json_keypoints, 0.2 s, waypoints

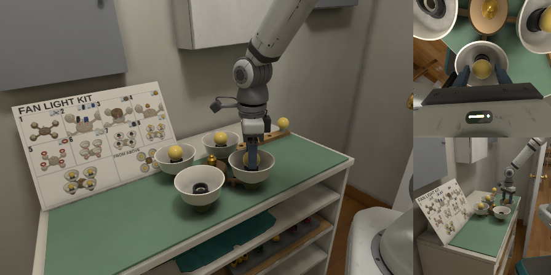R 416 -135 103, 0 0 -100, 45 -89 0, 58. Base. Camera 216 378 429, 49 -76 -43, -85 -52 -7
{"arm": {"points": [415.3, -134.8, 223.4, 398.3, -100.3, 103.2, 433.0, -169.8, 103.5]}, "base": [0.0, 0.0, 0.000]}

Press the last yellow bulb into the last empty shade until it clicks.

{"arm": {"points": [415.4, -142.6, 257.5, 398.8, -108.3, 137.3, 433.4, -177.8, 137.8]}, "base": [0.1, 0.0, 0.000]}
